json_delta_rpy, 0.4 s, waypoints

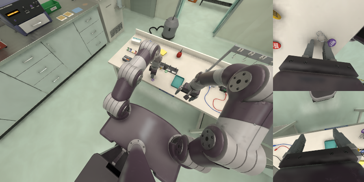R 398 -122 148, 0 0 -100, 0 100 0, 94. L 536 180 12, -1 0 -100, -96 -28 1, 32. Camera -5 33 766, 37 23 -90, 53 -85 0

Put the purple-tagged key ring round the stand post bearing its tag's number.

{"right": {"position": {"x": 0.3, "y": -0.1, "z": -0.1}}, "left": {"position": {"x": 0.9, "y": -13.7, "z": -2.0}, "rotation": {"roll": 0.1, "pitch": -0.1, "yaw": 0.1}, "grip": 0.31}}
